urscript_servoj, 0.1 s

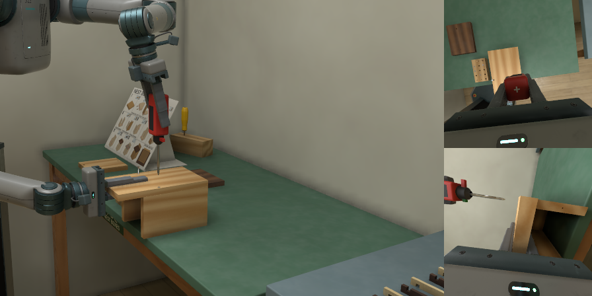R joints -20 2 11 103 102 -49 -9, 482 -166 129, 79 61 0, 0 0 -100, 18. L joints 87 -15 -94 78 77 -96 131, 541 -206 321, 20 15 -97, 61 -79 0, 42. Torso joints 880. Base. Camera 813 -1563 599, -8 97 -25, 100 9 3
servoj([-0.3555, 0.0287, 0.1953, 1.7965, 1.7746, -0.8504, -0.1636]) # right
rq_move(220) # right
servoj([1.5249, -0.2680, -1.6340, 1.3662, 1.3397, -1.6791, 2.2876]) # left
rq_move(172) # left
set_torso([0.880])
set_base([0.000, 0.000, 0.0000])

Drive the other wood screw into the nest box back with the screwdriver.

servoj([-0.3536, 0.0226, 0.2016, 1.7883, 1.7954, -0.8609, -0.1840]) # right
rq_move(255) # right
servoj([1.5767, -0.1666, -1.5966, 1.6011, 1.4012, -1.7373, 2.4125]) # left
rq_move(192) # left
set_base([0.000, 0.000, 0.0004])
